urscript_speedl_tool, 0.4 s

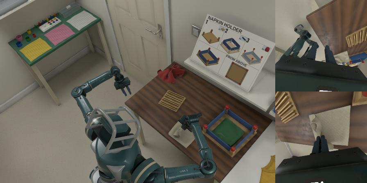R 98 1510 857, -20 92 33, 69 38 -62, 4. L -284 1468 1143, 28 91 -31, 96 -25 14, 26. Base. Camera 2369, -11 78 61, 99 14 0

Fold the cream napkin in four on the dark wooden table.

speedl(in_tool([-0.007, 0.080, 0.032, 0.16, 0.06, -0.03]), a=5) # right
rq_move(240) # right
speedl(in_tool([0.000, 0.000, 0.000, 0.00, 0.00, 0.00]), a=5) # left
rq_move(194) # left
set_base([0.000, 0.000, 0.000])
